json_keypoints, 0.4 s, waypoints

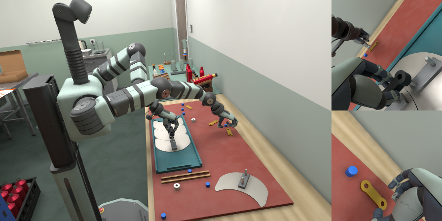R 701 -95 841, -2 0 -100, 95 -31 -2, 27, tips 13 13 91, 13 68 92, 5 37 62, -8 34 55. L 411 -57 885, 1 0 -100, -98 19 -1, 10, tips 13 -29 104, 20 -51 105, 5 -51 105, -8 -35 47. Base. Camera 181 -954 1434, 21 88 -43, 96 -28 -10
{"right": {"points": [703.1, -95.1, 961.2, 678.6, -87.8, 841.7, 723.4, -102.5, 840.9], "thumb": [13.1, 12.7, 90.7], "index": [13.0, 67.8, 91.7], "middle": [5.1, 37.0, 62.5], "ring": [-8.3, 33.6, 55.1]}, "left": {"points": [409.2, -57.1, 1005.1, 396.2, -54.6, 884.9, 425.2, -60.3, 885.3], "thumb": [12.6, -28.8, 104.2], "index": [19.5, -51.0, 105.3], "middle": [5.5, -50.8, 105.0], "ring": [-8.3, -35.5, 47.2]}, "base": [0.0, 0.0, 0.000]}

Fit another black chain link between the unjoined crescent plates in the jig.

{"right": {"points": [716.2, -92.8, 948.9, 695.7, -86.0, 829.0, 736.1, -99.5, 828.8], "thumb": [13.1, 14.6, 90.2], "index": [13.1, 64.3, 91.4], "middle": [5.1, 37.0, 62.4], "ring": [-8.3, 33.5, 54.5]}, "left": {"points": [407.7, -56.9, 1005.7, 399.5, -55.3, 885.6, 419.1, -59.2, 885.9], "thumb": [13.6, -44.8, 99.2], "index": [18.3, -41.6, 102.3], "middle": [4.7, -43.4, 101.5], "ring": [-8.3, -36.5, 47.2]}, "base": [-0.1, 0.0, 0.000]}
